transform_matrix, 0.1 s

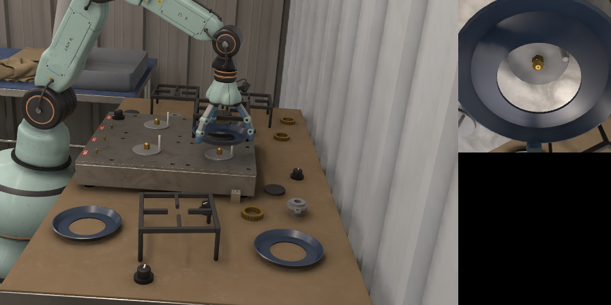R 442 -49 146, -1 2 -100, 34 -94 -2, 142, tips 0 -76 147, 72 41 145, -74 42 144. Base. Camera 450 -1466 659, 1 93 -37, 100 2 7
matrix: 0.940 0.342 -0.012 0.442 0.342 -0.940 0.021 -0.049 -0.004 -0.024 -1.000 0.146; gripper: 0.142; thumb: 0.000 -0.076 0.147; index: 0.072 0.041 0.145; middle: -0.074 0.042 0.144
base: 0.000 0.000 0.000

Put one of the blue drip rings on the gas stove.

matrix: 0.938 0.346 -0.009 0.442 0.346 -0.938 0.023 -0.048 -0.001 -0.025 -1.000 0.129; gripper: 0.132; thumb: 0.000 -0.037 0.150; index: 0.022 0.014 0.149; middle: -0.024 0.015 0.149
